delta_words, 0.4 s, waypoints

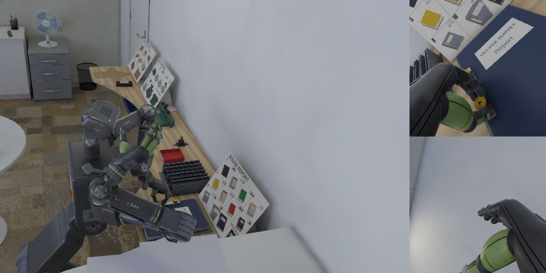R -144 606 1070, 4 -56 83, 90 -34 -27, 96, tips 15 -12 123, 21 106 124, 4 106 125, -13 107 122, -28 104 102. L -91 1267 1514, 1 100 1, -98 1 -22, 17, tips 17 -31 124, 24 -62 125, 7 -63 125, -10 -43 56, -22 -41 51. Base. Camera 2117, 5 50 87, 99 -10 0

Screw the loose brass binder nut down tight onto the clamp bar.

R near 1 L right 1 ccw 8 open 15t499508500i500491500m500491500r500502502l500501502 B500500500
